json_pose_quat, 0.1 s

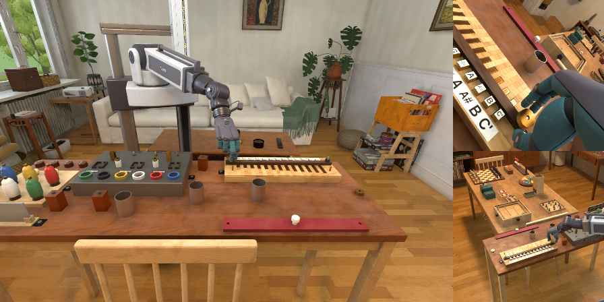R 623 215 67, -2 -1 -100, 100 0 -2, 35, tips 15 23 122, 24 72 123, 6 73 123, -8 31 77, -18 31 68. Base. Camera 1284 -46 426, -84 31 -44, 34 94 2
{"arm": {"position": [0.623, 0.215, 0.067], "rotation": [0.005, -0.706, -0.708, 0.011], "gripper": 0.035, "thumb": [0.015, 0.023, 0.122], "index": [0.024, 0.072, 0.123], "middle": [0.006, 0.073, 0.123], "ring": [-0.008, 0.031, 0.077], "little": [-0.018, 0.031, 0.068]}, "base": [0.000, 0.000, 0.000]}

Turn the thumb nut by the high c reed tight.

{"arm": {"position": [0.623, 0.215, 0.068], "rotation": [-0.002, -0.534, -0.845, 0.002], "gripper": 0.034, "index": [0.024, 0.073, 0.123], "little": [-0.018, 0.032, 0.070]}}
